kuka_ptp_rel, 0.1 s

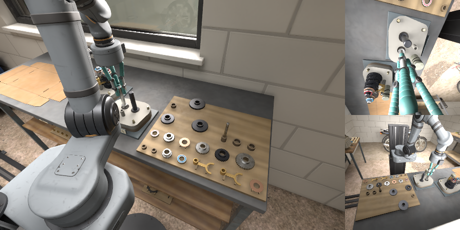R joints -18 -13 6 120 -17 64 50, 444 184 138, -1 0 -100, -60 -80 1, 16. Torso joints 721. Base. Camera 25 -278 557, 63 33 -70, 43 -90 -4

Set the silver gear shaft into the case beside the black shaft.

PTP_REL {A1 -0.02, A2 0.03, A3 0.26, A4 0.33, A5 0.22, A6 -0.71, A7 0.22}
GRIP(8.0)
